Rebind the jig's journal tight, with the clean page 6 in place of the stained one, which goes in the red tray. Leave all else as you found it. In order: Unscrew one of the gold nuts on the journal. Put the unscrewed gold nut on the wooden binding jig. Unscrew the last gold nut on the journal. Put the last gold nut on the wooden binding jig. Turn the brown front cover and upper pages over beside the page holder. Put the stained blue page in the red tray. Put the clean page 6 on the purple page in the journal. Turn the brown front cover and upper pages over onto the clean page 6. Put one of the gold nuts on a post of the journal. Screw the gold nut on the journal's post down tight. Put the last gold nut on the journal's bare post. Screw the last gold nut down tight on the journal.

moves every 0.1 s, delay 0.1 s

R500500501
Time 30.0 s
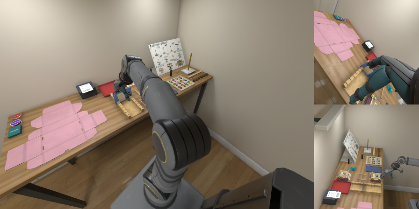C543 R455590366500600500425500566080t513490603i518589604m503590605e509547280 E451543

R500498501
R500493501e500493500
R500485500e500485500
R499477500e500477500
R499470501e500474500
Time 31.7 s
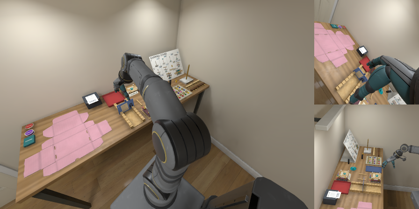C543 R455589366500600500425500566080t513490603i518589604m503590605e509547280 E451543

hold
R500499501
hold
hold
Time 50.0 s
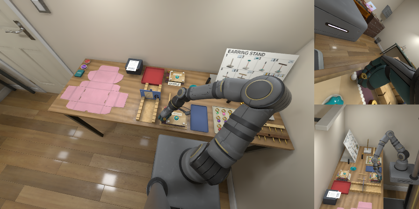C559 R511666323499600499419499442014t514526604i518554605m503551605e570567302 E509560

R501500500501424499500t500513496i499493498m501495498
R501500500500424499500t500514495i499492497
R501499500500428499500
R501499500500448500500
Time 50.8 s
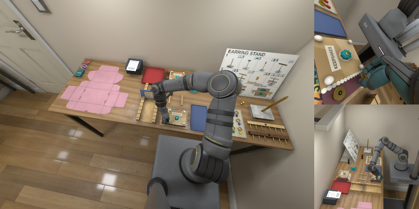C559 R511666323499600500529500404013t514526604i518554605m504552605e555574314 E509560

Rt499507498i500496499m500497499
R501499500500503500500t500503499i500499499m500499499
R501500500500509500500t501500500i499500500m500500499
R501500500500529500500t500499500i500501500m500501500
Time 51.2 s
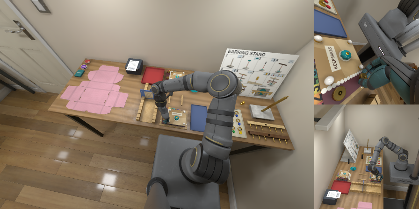C559 R511666323500600500527500404015t513525604i518554605m503552605e556574313 E509560

R501500500500550500500t500498500i500502500m500502500
R500499500500566500500t500498500i500502500m500503500
R501499500500572500500t500496500i500504500m500504500
R501499500499574500500i500503500m500504500
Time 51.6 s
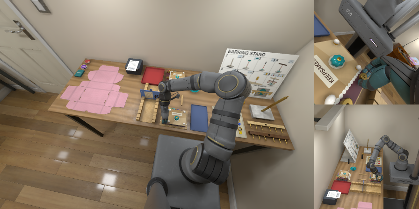C559 R511666323500600500481500402019t513523605i518556605m503554605e562572310 E509560

R501499500499575500500i500501500m500504500
R501499501499575500500
R501500501500570500500i500500501
R501500500500549500500t499499500i500501500
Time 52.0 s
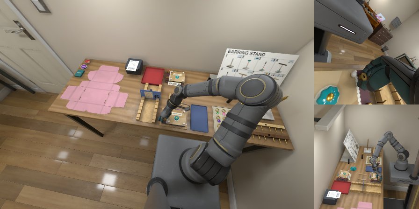C559 R511666323500600499412500452025t513520605i518558605m503559605e572565299 E509560

R501500500500526500500
R501500500
hold
hold
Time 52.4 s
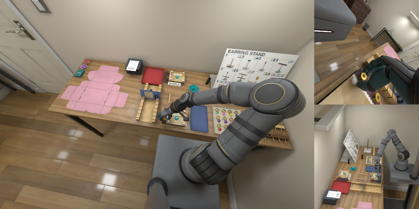C559 R511666323500600499400500494027t513520605i518559605m503559605e575561292 E509560

Rt500503500i500498500m500497500
Rt500505500i500496500m500495500
Rt500505500m500495500
Rt500505500i500496500m500495500
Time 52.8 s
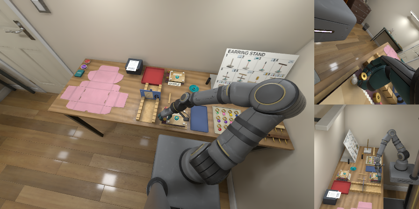C559 R511666323500600499400500494020t513523605i518556605m503555605e575561292 E509560

Rt500504500i500496500m500495500
Rt500500499i500498500m500495500
Rt500499500i500501500m500494500
Rt500506498i500497499m500499499
Rt501512497i500493498m501498498
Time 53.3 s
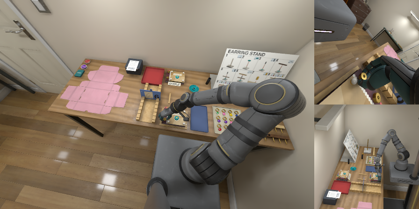C559 R511666323500600499400500494016t513524604i518555605m503551606e575561292 E509560

Rt501514496
R500499500500496500500t501511497
R499499500500475501500
R499499500500451501500m500497498
R500499500500432501500t501511497
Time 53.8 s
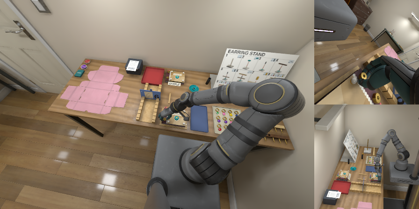C559 R511666323500600500402500480014t513526604i518554605m504551605e574563296 E509560

R501499500501425500500t501513496i499493498m500496498e474522540
R501500499501423500500t502514496i499492498m500496499
R501499499500423499500t502515496
R501500500500424499500
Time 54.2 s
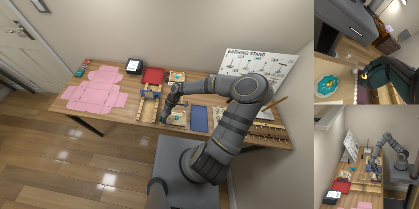C559 R511666323499600500443500418013t513526604i518554605m503551605e568569305 E509560

R501499500500428499500i500491497
R501500500500449500500
R501499500500473500500
Rt501510497i499493498m500498499
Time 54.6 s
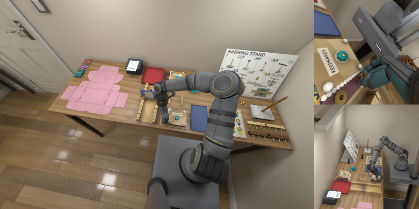C559 R511666323500600499526499403013t513527604i518554605m503551605e555574314 E509560

hold
Rt501512496i499492498m500497499
Rt501510497i500493498
R501500500500503500500t500503499i500498499m500499499
R501500500500509500500t500499500i500501500m500501500
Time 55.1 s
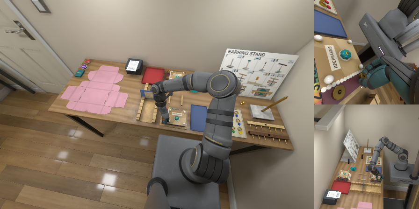C559 R511666323500600499529500404013t513527604i518555605m503551605e555574314 E509560

R501500500500529500500t500499500i500501500m500502500
R501500500500551500500t500498500i500502500m500502500
R501500500500567500500t500498500i500503500m500503500
R501499500500573500500t500494500i500505500m500506500
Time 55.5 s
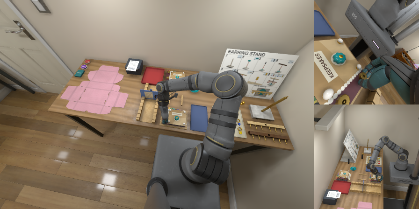C559 R511666323500600500492500400018t513524605i518557605m503553605e559573312 E509560

R501499500500574500500t501494500i500503500
R501499500499574500500t500496500i500501500
R501499500499574500500t500499500i500499500m501502500
R501499500500570501500
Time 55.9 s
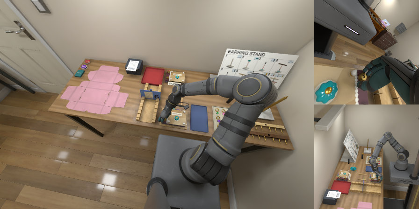C559 R511666323500600500419500442028t513519605i518560605m503559605e570567302 E509560

R502500500500550500500
R502500500500527500500
R501500501
hold
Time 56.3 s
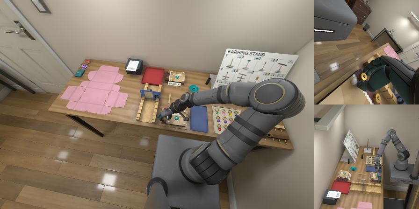C559 R511666323500600499400500494027t513519605i518559605m504559605e575561292 E509560

hold
Rt500506500i500495500m500495500
hold
Rt500506500i500495500
Rt500505500i500495500m500495500
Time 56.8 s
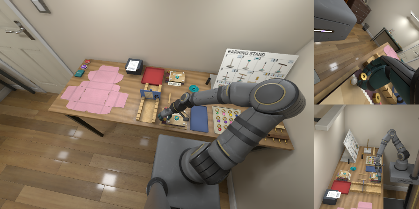C559 R511666323500600499400500494020t513523605i518556605m504556605e575561292 E509560

Rt500500499i500499500m500495500
Rm500495500
Rm500495500
Rt500505499i500496499m500500499
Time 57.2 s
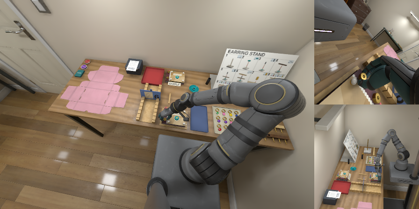C559 R511666323500600499400500494017t513523604i518555606m504551606e575561292 E509560

Rt501511498i500493498m500499499
hold
R500500500500486500500t501510498i499493498m500497499
R500499500500463501500t501510498i499492498
R500500500500440501500t501510497
R500500500500428500500t501512497
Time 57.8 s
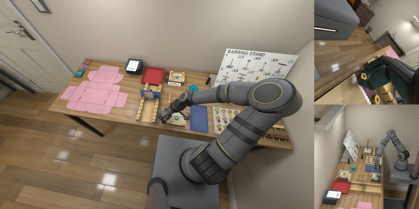C559 R511666323499600500404499471014t513525605i518553605m504550605e574564297 E509560

R500500500501424500500t501513496i500491497e470523539
R501500500501423500500t501514496m500497499
R501500500500423500500t500515495i499490496m500496498
R501500500500423499500i499490497
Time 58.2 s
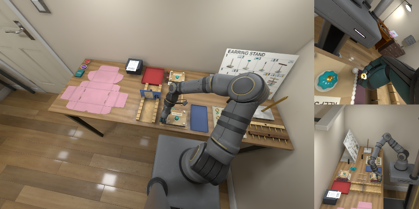C559 R511666323499600500452500412013t513525604i518553605m503550605e567570307 E509560

R501499501500437499500
R501499501500462499500
R501499501500484500500
Rt501509498i499492498m501497499
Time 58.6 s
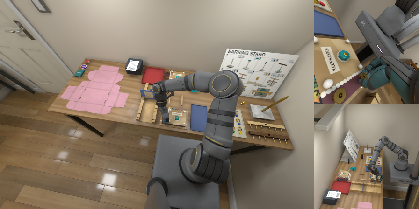C559 R511666323500600499526500403013t513526604i518553606m503551605e556574314 E509560

hold
hold
R501500500500503500500t500505499i500496499m500498499
R501500500500510500500t500501500i501500500m499500500
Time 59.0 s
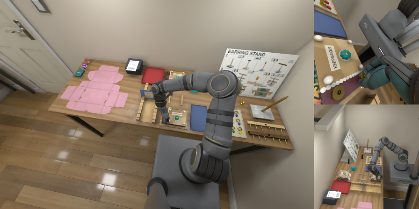C559 R511666323500600499529499404014t513525605i518554606m504551605e555574314 E509560

R501500500500530500500t500499500i500501500m499501500
R501500500500551500500i500502500m500502500
R501500500500567500500t500498500i500502500m500502500
R501499500500573500500t500498500i500503500m500503500
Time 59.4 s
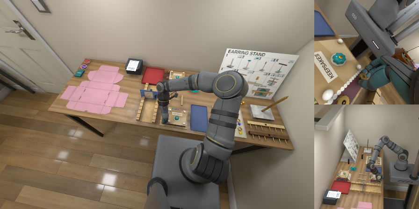C559 R511666323500600500492500400017t512524605i518555606m503552605e559573312 E509560

R501499500500574500500t501495500i500504500m500506500
R500499500499574500500
R500500500499574500500t500498500
R501500500500570500500m500502500
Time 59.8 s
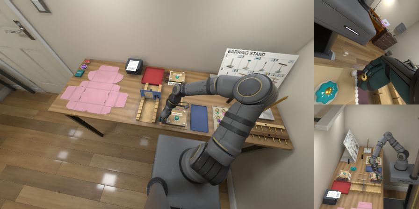C559 R511666323500600500413500451027t513519605i518559606m503558605e572565299 E509560

R502500500500550500500
R502500500500527500500
hold
hold
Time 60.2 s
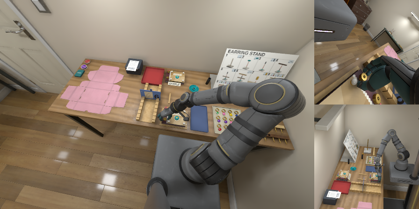C559 R511666323500600499400500494027t512519605i518560606m503559605e575561292 E509560

hold
Rt500505500i500495500m500497500
Rt500507500i500493500m500495500
Ri500493500m500495500
Rt500506499i500492499m500495500
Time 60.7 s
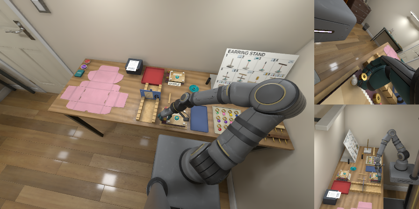C559 R511666323500600499400500494021t512523605i518556606m503557605e575561292 E509560

Rt500500499i500497499m500495500
Rm500495500
Rm500495500
Rt501504499i499496499m500499499
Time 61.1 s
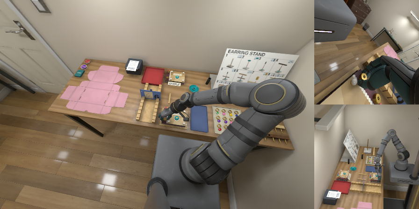C559 R511666323500600499400500494016t512523605i518553606m503551606e575561292 E509560

Rt501510498i499493498m501498499
Rt501515496i499490497m501497498
R501499501500496500500
R500499500500475501500i500490497m500496498
R500499500500451501500i500489497
R500499500500432501500t501514496
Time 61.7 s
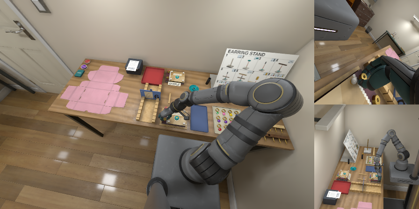C559 R511666323500600500402500479014t513525604i518552606m504551605e575562293 E509560

R501499501500425500500t501515495i499489496m500496498
R501499501501424500500
R501499501501424499500
R501499500501424500500
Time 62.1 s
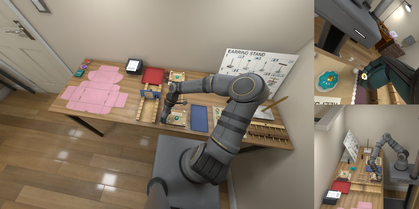C559 R511666323499600500462500408013t513525604i518552606m503551605e566572308 E509560

R500499500500428499500
R500499500500448500500
hold
R501499500500491500500
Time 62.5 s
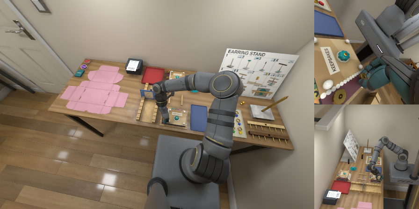C559 R511666323500600499525500403013t513525604i518552606m503551605e557575314 E509560

R501499500t501512497i499490497
hold
Rt500509498i499492498m500497499
R500499500500503500500t500503499i500497499m500499500
R500499500500509500500t500500499i500501500m500501500
